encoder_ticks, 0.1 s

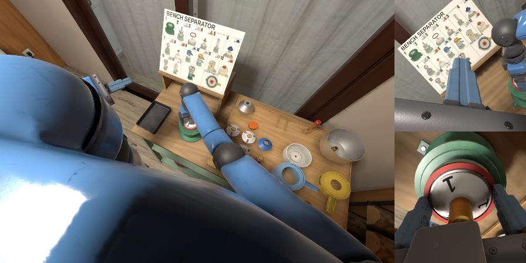R joints -51 45 45 0 -91 7, 455 251 122, -1 0 -100, 70 -72 0, 86. L joints 82 5 142 93 -107 103, 323 410 453, 92 -33 -21, -39 -63 -67, 0. Torso joints 687. Base. Camera 86 28 852, 40 20 -90, 45 -89 0
1466,2559,2565,2050,1015,2126,86,2981,2107,3667,3109,833,3220,0,687,0,0,2048

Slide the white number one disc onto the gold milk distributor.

1466,2557,2584,2051,997,2126,92,2981,2107,3667,3110,833,3220,0,687,0,0,2048
